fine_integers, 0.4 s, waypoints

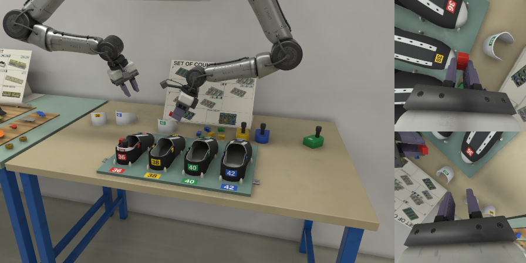R 88 -121 215, -27 25 -93, 68 -63 -37, 27. L 46 50 118, 8 -43 -90, -98 -19 0, 17. Base. Camera 1135 397 538, -89 -22 -39, -24 97 2
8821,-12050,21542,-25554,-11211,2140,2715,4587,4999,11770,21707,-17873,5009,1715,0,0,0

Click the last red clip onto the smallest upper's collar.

12381,-9815,23167,-24927,-4273,1341,2715,13286,2037,15626,18033,-17670,7032,0,3,1,5
